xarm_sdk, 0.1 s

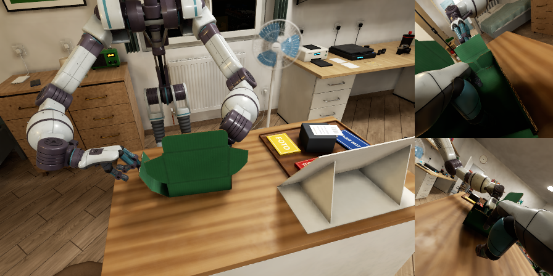R 697 -184 76, 6 49 -87, 10 86 49, 30, tips 22 23 153, 22 93 154, 9 54 93. L 735 68 22, -4 0 -100, 1 100 0, 61, tips 21 -2 153, 21 -113 154, 9 -54 91. Base. Camera 1359 -29 640, -80 16 -57, 23 97 -5
right.set_servo_cartesian([697.4, -184.1, 76.0, 150.5, 0.1, 173.4])
right.set_gripper_position(216)
right.move_thumb(21.7, 22.6, 152.8)
right.move_index(21.6, 92.8, 154.3)
right.move_middle(8.5, 53.8, 93.4)
left.set_servo_cartesian([735.4, 67.9, 21.7, -180.0, -2.1, 179.4])
left.set_gripper_position(435)
left.move_thumb(20.9, -2.1, 153.5)
left.move_index(21.1, -112.8, 154.2)
left.move_middle(8.6, -54.1, 91.2)
base.move(0.0, 0.0, 0.0)

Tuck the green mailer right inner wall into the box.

right.set_servo_cartesian([703.3, -153.2, 79.0, 144.9, -0.3, 173.4])
right.move_thumb(21.9, 22.4, 152.8)
right.move_index(21.2, 92.8, 154.3)
right.move_middle(8.5, 53.8, 93.5)
left.set_servo_cartesian([735.3, 69.9, 4.7, -180.0, -2.4, 179.6])
left.set_gripper_position(423)
left.move_thumb(20.9, -3.1, 153.7)
left.move_index(21.2, -111.9, 154.5)
left.move_middle(8.7, -54.1, 90.9)
